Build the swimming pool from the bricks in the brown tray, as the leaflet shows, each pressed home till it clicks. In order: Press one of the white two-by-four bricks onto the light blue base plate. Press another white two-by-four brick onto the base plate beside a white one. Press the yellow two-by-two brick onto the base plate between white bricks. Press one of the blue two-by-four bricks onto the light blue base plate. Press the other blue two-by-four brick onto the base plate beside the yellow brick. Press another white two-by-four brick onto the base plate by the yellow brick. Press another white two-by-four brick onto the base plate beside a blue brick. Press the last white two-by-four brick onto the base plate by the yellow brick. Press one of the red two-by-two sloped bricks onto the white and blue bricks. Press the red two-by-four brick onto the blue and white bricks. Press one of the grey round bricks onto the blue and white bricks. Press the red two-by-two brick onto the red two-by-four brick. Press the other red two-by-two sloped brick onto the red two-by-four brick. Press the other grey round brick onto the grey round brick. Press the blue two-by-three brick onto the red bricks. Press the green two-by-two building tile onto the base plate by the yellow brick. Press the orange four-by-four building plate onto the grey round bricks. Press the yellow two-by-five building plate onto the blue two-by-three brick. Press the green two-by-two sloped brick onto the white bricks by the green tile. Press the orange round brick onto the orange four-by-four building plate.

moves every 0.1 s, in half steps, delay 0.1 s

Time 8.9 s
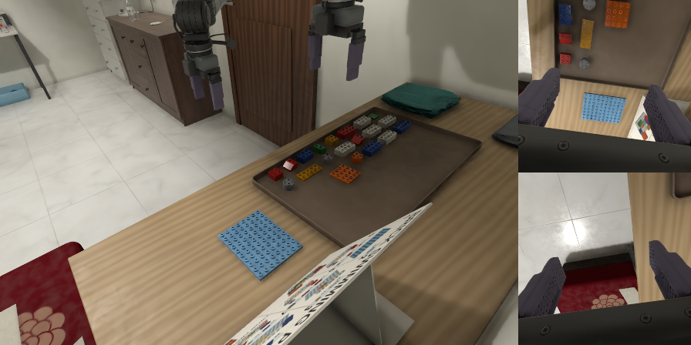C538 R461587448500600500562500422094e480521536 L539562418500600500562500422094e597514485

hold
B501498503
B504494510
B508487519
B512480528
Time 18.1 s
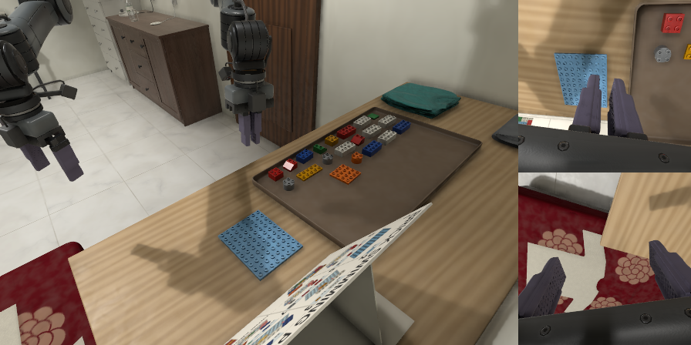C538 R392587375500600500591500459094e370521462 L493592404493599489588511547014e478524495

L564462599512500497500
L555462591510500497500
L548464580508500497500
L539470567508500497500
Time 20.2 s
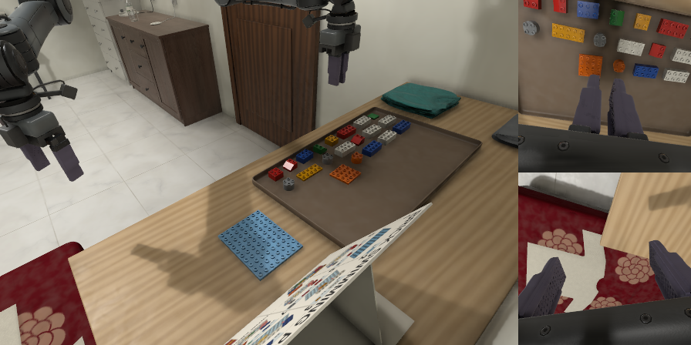C538 R392587375500600500591500459094e370521462 L550577443500600499576501565014e481524502

L567498561498482498500
L552498558498486498500
L531498541500490498500
L514500523500494498500
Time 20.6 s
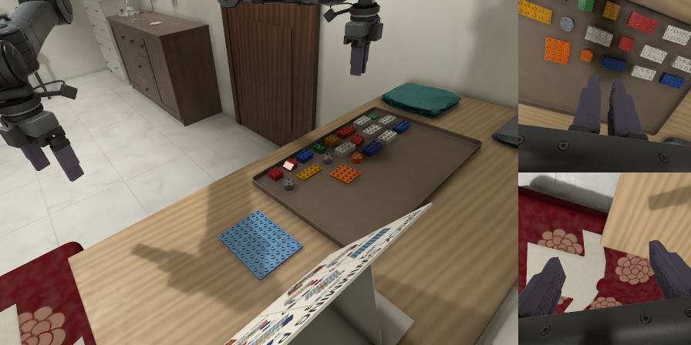C538 R392587375500600500591500459094e370521462 L565577456502600498567500575014e484524498

L505500508
hold
hold
hold
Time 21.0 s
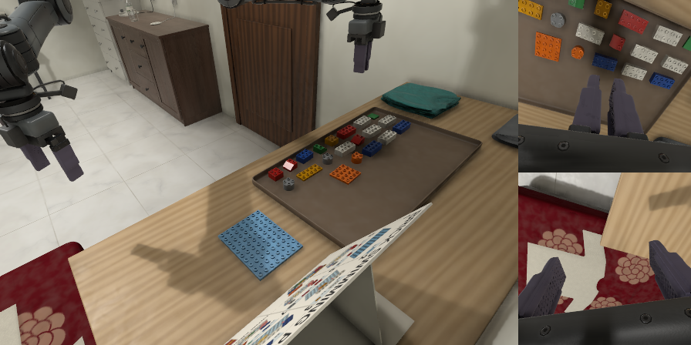C538 R392587375500600500591500459094e370521462 L568577459503600498565500576014e484524498

R500490500 L494504496502504500540
R500476500 L489508487502510502540
R500454500 L478514476502518502540
R500438500 L470518470502524502540
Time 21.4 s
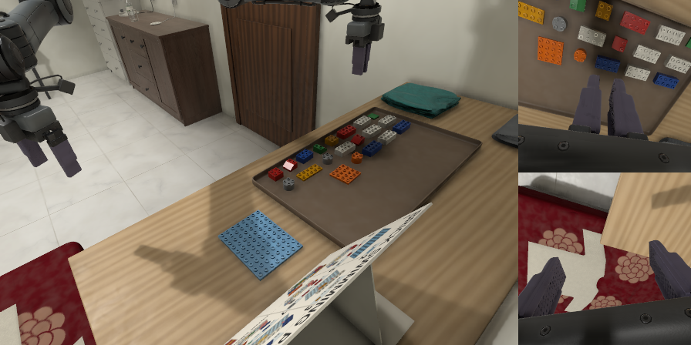C538 R392584376500600500591500459094e370522463 L566578457502600499569500573014e484524498

R498448500 L474516476502520504540
R500470500 L485508485502512502540
R502488502 L495502492500506500539
R500496500 L500502498500502500500
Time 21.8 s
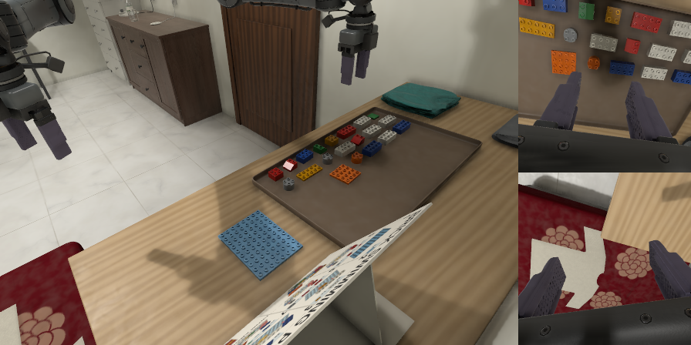C538 R392574375500600500591500459094e370522463 L561581452500600500578500563058e483524499

hold
R500500500
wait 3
R500502500 L500502500
R500510500e502510502 L500510500e498510500
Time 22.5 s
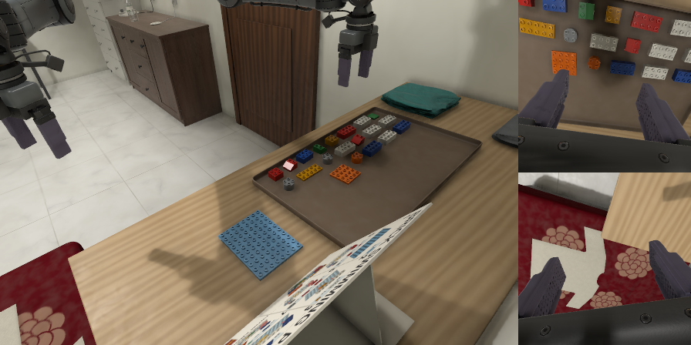C538 R392574376500600500591500459094e371522463 L561581452500600500578500563076e484524499

R500522500e502524502 L500520500e498522500
R500532500e502534502 L498530502e500534500
R500540500e500540502 L500540500e500538500
R500548500e500542502 L500550500e500540500
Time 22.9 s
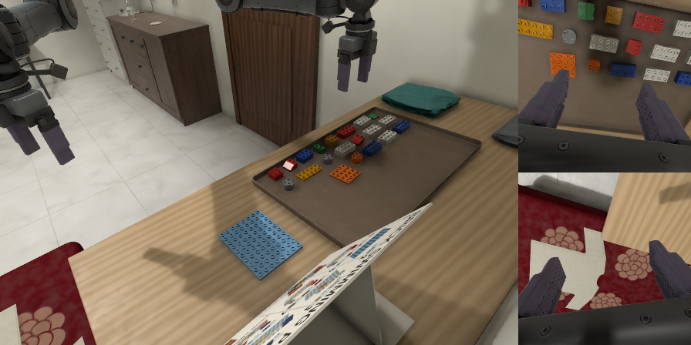C538 R392578376500600500591500459094e371526463 L561585452500600500578500563076e483529499

R500550500e500540502 L500550500e500540500
R500542500e500540502 L500544500e500540500
R500538500e500540502 L500538500e500540500
R500540500e500540502 L500538500e500540500
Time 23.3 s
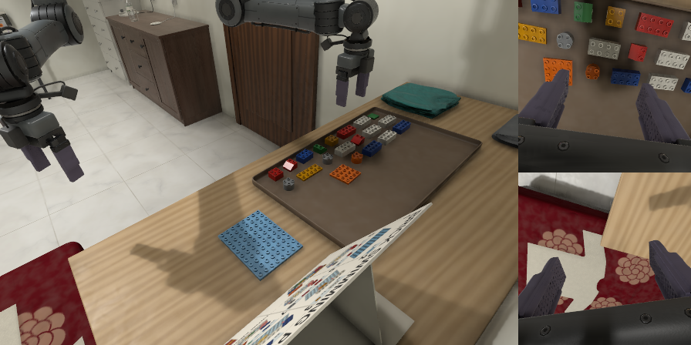C538 R392589376500600500591500459094e370535463 L561596452500600500578500563076e483538499

R500542500e500540500 L500540500e500540500
R500542500e502540500 L500542500e500540500
R500538498e502540502 L500538500e500540500
R500538500e500540502 L500538500e500540500
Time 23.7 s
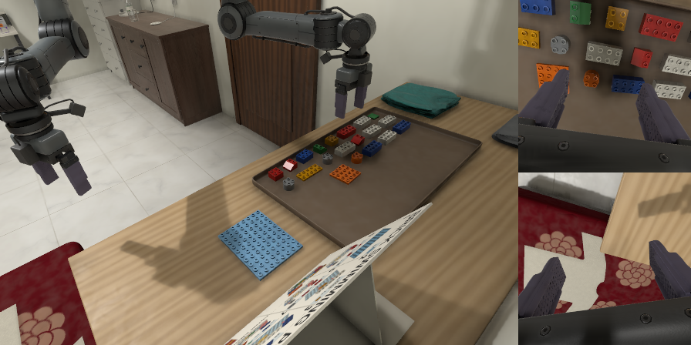C538 R392598376500600500591500459094e371544463 L561605452500600500578500563076e483547499

R500540500e500540502 L500540500e500540500
R500540500e500540502 L500542500e500540500
R500538500e502540502 L500540500e500540500
R500538500e502540502 L500536500e500540500
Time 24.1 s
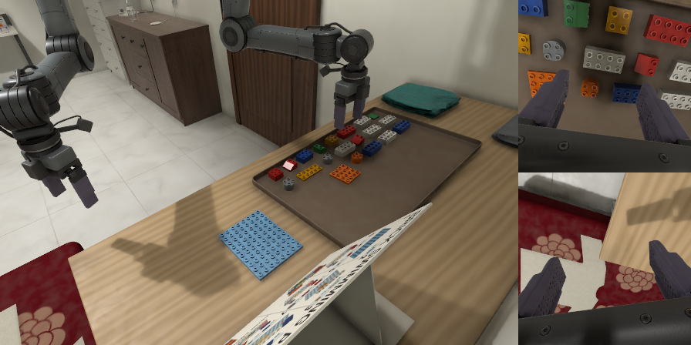C538 R392607376500600500591500459094e370553463 L561614452500600500578500563076e483556499

R500538500e500540502 L500538500e500540500
R500540500e500540502 L500542500e500540500
R500540500e502540502 L500540500e500540500
R500538500e502540502 L500536500e500540500
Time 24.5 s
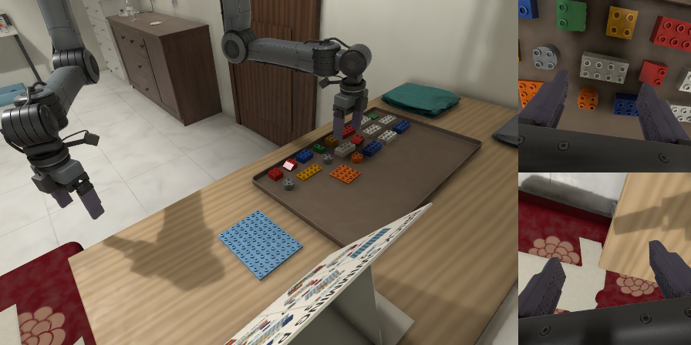C538 R392616376500600500591500459094e370562463 L561623452500600500578500563076e483565499

R500532500e502540502 L500530500e500540500
R500524500e502536502 L500524500e500536500
R500512500e502520500 L500514500e500520500
hold
